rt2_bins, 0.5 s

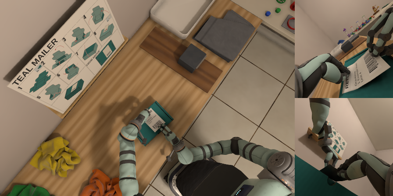R 537 -17 104, 94 -2 -34, 33 -18 93, 0, tips 14 34 105, 20 40 105, 3 44 104. L 632 -15 91, 0 -34 -94, -32 89 -32, 0, tips 10 -37 102, 19 -40 105, 2 -43 105. Base. Camera 526 97 1197, 15 -15 -98, -69 -72 0

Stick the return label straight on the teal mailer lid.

0 128 128 128 128 128 128 255 128 129 128 128 128 128 128 128 128 127 128 121 128 128 128 255 128 128 128 128 128 128 128 129 128 128 128 128
